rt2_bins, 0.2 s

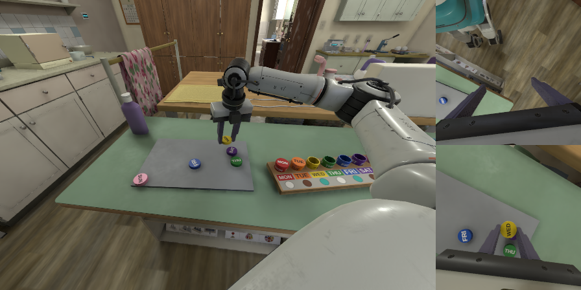R 517 -314 1009, 20 -5 -98, -28 -96 -1, 44. L 380 270 1183, 0 0 -100, 0 100 0, 128. Head -32 40. Camera 143 -44 1364, 65 -40 -64, -52 -85 0

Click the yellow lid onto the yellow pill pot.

0 103 106 135 127 129 102 183 128 128 128 128 128 128 0 128 128
